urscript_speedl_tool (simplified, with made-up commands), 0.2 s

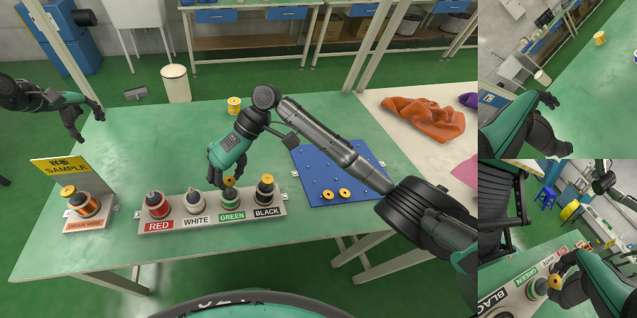R -23 439 288, 0 100 0, -84 0 -54, 24, tips 15 26 124, 24 65 125, 6 64 125, -10 42 56, -22 42 51. L -416 400 438, 0 100 1, -16 1 -99, 74, tips 15 -2 125, 23 -91 125, 7 -91 125, -10 -40 66, -22 -39 59. Base. Head -8 49. Camera 569, 0 78 63, 100 -1 0

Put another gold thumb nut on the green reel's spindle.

right: speedl(in_tool([0.000, -0.001, 0.026, 0.00, 0.00, 0.00]), a=5)
right: rq_move(230)
right: set_thumb([0.000, 0.000, 0.000])
right: set_index([0.000, 0.000, 0.000])
right: set_middle([0.000, 0.000, 0.000])
right: set_ring([0.000, 0.000, 0.000])
right: set_little([0.000, 0.000, 0.000])
left: speedl(in_tool([0.000, 0.000, 0.000, 0.00, 0.00, 0.00]), a=5)
left: rq_move(59)
left: set_thumb([0.000, 0.000, 0.000])
left: set_index([0.000, 0.000, 0.000])
left: set_middle([0.000, 0.000, 0.000])
left: set_ring([0.000, 0.000, 0.000])
left: set_little([0.000, 0.000, 0.000])
set_base([0.000, 0.000, 0.00])
set_head([0.00, 0.00])
